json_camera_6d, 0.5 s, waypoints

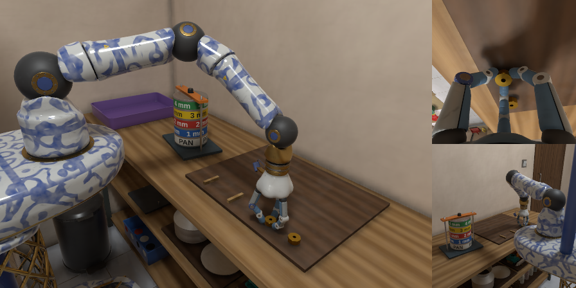R 146 201 796, -3 91 41, 99 7 -9, 24, tips 0 -20 146, 16 9 145, -19 11 146. Base. Camera 553, 3 -90 -43
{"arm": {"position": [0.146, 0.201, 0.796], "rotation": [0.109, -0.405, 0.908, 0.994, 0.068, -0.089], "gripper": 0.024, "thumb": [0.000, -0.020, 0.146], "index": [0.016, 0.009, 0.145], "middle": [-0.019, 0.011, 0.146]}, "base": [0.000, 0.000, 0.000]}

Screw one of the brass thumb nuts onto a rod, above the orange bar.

{"arm": {"position": [0.145, 0.185, 0.790], "rotation": [0.110, -0.413, 0.904, 0.994, 0.067, -0.090], "gripper": 0.009, "thumb": [0.000, -0.008, 0.140], "index": [0.002, 0.002, 0.137], "middle": [-0.002, 0.001, 0.137]}, "base": [0.000, 0.000, 0.000]}
